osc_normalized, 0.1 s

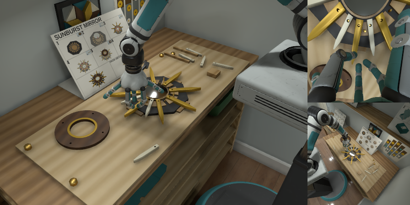R 530 257 78, 0 -1 -100, -80 60 -1, 24, tips 0 -20 147, 113 -37 129, 12 16 147, -12 16 147, -113 -37 129. Base. Camera -102 817 743, 54 -57 -62, -72 -69 1

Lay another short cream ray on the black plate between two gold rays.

[-0.122, 0.084, 0.000, -0.003, -0.004, 0.088, 0.70, 0.000, 0.000, 0.000, 0.000, 0.000, 0.000, 0.000, 0.000, 0.000, 0.000, 0.000, 0.000, 0.000, 0.000, 0.000, 0.000, 0.000, 0.000]
